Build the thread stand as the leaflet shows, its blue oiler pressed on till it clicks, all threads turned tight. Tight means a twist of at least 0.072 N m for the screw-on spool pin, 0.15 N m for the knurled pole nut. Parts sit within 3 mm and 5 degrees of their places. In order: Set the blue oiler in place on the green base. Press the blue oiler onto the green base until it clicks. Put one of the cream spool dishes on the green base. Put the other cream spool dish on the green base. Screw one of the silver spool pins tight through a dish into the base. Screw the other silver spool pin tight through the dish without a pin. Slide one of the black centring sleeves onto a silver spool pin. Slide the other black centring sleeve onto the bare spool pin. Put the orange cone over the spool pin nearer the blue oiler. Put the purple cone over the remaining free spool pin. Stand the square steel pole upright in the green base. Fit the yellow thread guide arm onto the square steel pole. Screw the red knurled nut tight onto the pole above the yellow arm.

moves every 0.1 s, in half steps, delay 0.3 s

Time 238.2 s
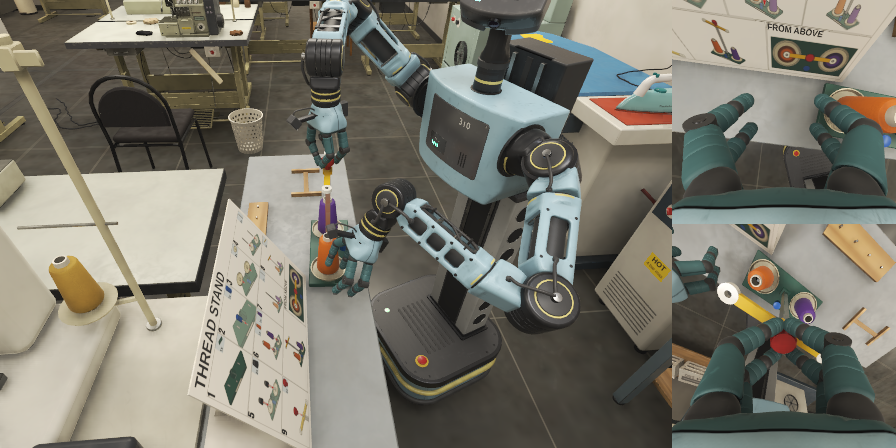C541 R496614436501600500440501580000t519492630i519508630m481510630r481490630e508553511 L503656385456589491479499598061t519539631i519461631m481461631r481539631e587630348

Rt500495501i500503501m500503501r500495501
Rr500497500
R500500500500476500500t500502499i500495499m500496499r500504499
R502500500500430502500t500508497i500489496m500489496r500512496e486514498
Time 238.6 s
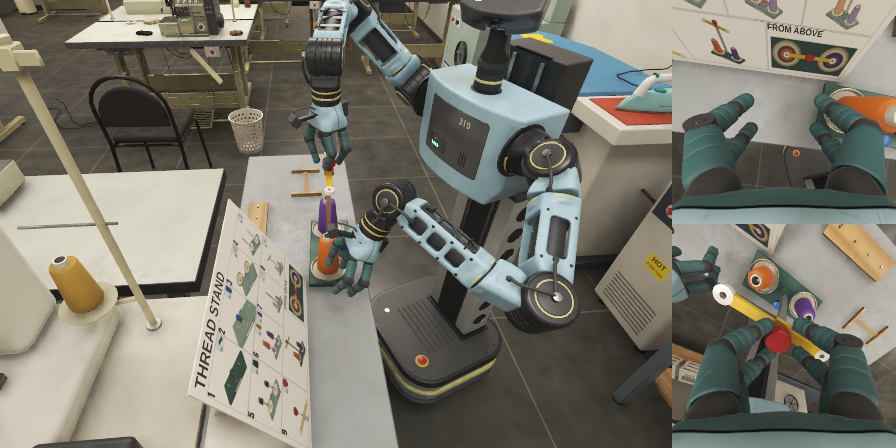C541 R496613436501600499440501580023t519480631i519519631m481518631r481481631e508553511 L503656385456589491479499598061t519539631i519461631m481461631r481539631e587630348

R502500502500390502500t500512496i500484494m500484494r500518494
R502500502500368500500t500499501i500502501m500502501r500499501e476528501
R502500502500362500500t500496502i500508502m500508502r500493502
R502500502500362500500t500494503i500510503m500511504r500490503
